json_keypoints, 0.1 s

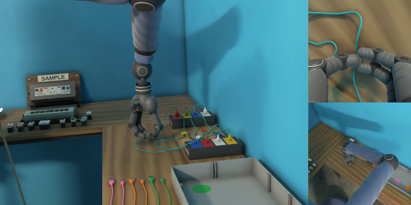R 669 0 22, 0 0 -100, -63 78 0, 0, tips 0 -9 159, 15 6 160, -15 5 160. Base. Camera 338 -1481 537, 23 94 -24, 96 -26 -6
{"arm": {"points": [668.7, 0.4, 142.0, 675.3, -7.5, 22.1, 662.7, 8.0, 22.0], "thumb": [0.0, -8.9, 158.7], "index": [15.2, 5.6, 160.0], "middle": [-15.2, 5.0, 160.0]}, "base": [0.0, 0.0, 0.000]}

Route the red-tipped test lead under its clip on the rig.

{"arm": {"points": [671.8, -6.6, 151.1, 679.0, -14.4, 31.2, 666.4, 1.1, 31.1], "thumb": [0.0, -6.4, 157.6], "index": [15.2, 2.8, 158.5], "middle": [-15.2, 2.4, 158.5]}}
